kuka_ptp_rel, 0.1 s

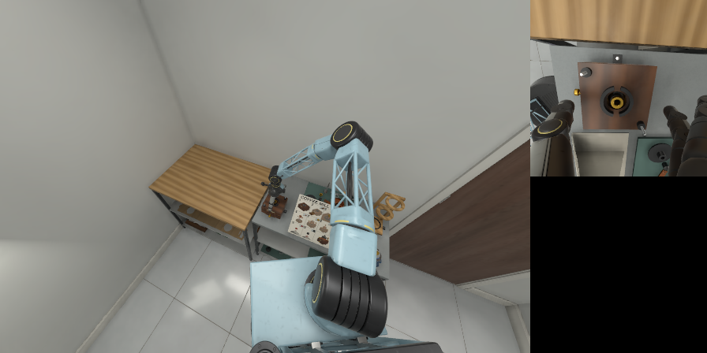R joints 24 77 39 99 94 -39 -82, 694 70 122, 4 -2 -100, 87 -48 5, 152, tips 0 -89 178, 30 124 157, 0 89 178, -30 124 157. Torso joints 859. Base. Camera 17 197 1186, 64 -5 -77, -8 -100 0

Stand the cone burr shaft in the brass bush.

PTP_REL {A1 0.02, A2 -0.07, A3 0.04, A4 0.04, A5 0.06, A6 -0.03, A7 -0.03}
SET_thumb({thumb_x 0.0, thumb_y 2.3, thumb_z 0.5})
SET_middle({middle_x 0.0, middle_y -1.4, middle_z 0.3})
